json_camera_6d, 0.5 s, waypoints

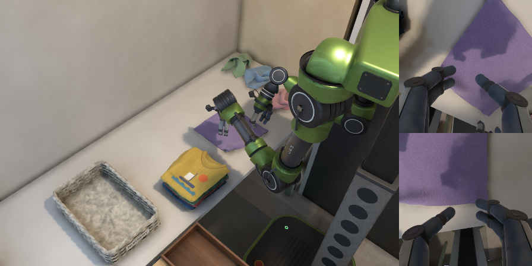R 262 -45 1651, -2 68 73, 75 -47 46, 33, tips 0 -26 146, 12 24 147, -12 24 147. L 109 -20 1621, -1 66 75, 20 -73 65, 32, tips 0 25 146, 12 -24 147, -12 -25 147. Base. Camera 2050, 1 -70 -72
{"right": {"position": [0.262, -0.045, 1.651], "rotation": [-0.659, -0.562, 0.501, 0.752, -0.471, 0.462], "gripper": 0.033, "thumb": [0.000, -0.026, 0.146], "index": [0.012, 0.024, 0.147], "middle": [-0.012, 0.024, 0.147]}, "left": {"position": [0.109, -0.020, 1.621], "rotation": [-0.979, -0.159, 0.127, 0.203, -0.732, 0.650], "gripper": 0.032, "thumb": [0.000, 0.025, 0.146], "index": [0.012, -0.024, 0.147], "middle": [-0.012, -0.025, 0.147]}, "base": [0.000, 0.000, 0.000]}

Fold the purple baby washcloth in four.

{"right": {"position": [0.204, -0.014, 1.638], "rotation": [-0.691, -0.522, 0.500, 0.723, -0.501, 0.475], "gripper": 0.033, "thumb": [0.000, -0.025, 0.146], "index": [0.012, 0.024, 0.147], "middle": [-0.012, 0.024, 0.147]}, "left": {"position": [0.079, -0.106, 1.728], "rotation": [-0.691, -0.521, 0.500, 0.722, -0.482, 0.496], "gripper": 0.032, "thumb": [0.000, 0.025, 0.146], "index": [0.012, -0.024, 0.147], "middle": [-0.012, -0.024, 0.147]}, "base": [0.000, 0.000, 0.000]}
